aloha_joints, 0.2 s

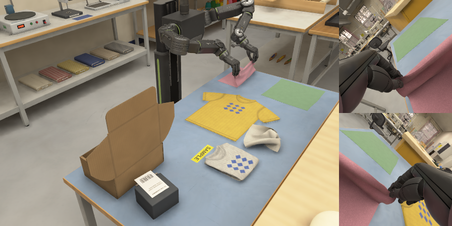R joints 100 40 -110 125 34 -75 99, 522 -100 85, 27 0 -96, 96 0 27, 0, tips 12 40 104, 19 44 106, 3 44 106, -11 38 103, -23 40 92. L joints 111 42 -124 128 33 -68 105, 518 130 83, 27 0 -96, -96 0 -27, 0, tips 12 -33 105, 19 -43 106, 4 -43 106, -10 -38 102, -23 -40 92. Torso joints 617. Base. Camera 1295 -1592 882, -56 63 -55, 76 64 -4
[1.942, 0.737, -2.166, 2.228, 0.584, -1.187, 1.831, 0.00, 0.012, -0.033, 0.105, 0.019, -0.043, 0.106, 0.004, -0.043, 0.106, -0.010, -0.038, 0.102, -0.023, -0.040, 0.092, 1.744, 0.704, -1.926, 2.183, 0.587, -1.316, 1.728, 0.00, 0.012, 0.040, 0.104, 0.019, 0.044, 0.106, 0.003, 0.044, 0.106, -0.011, 0.038, 0.103, -0.023, 0.040, 0.092, 0.617, 0.000, 0.000, 0.000]

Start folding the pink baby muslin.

[1.919, 0.752, -2.187, 2.324, 0.472, -1.281, 1.904, 0.00, 0.014, -0.051, 0.098, 0.017, -0.033, 0.102, 0.004, -0.038, 0.103, -0.010, -0.038, 0.102, -0.023, -0.040, 0.092, 1.786, 0.694, -2.017, 2.277, 0.504, -1.367, 1.848, 0.00, 0.020, 0.078, 0.077, 0.015, 0.019, 0.092, 0.004, 0.031, 0.099, -0.010, 0.038, 0.103, -0.023, 0.040, 0.092, 0.616, 0.000, 0.000, 0.000]
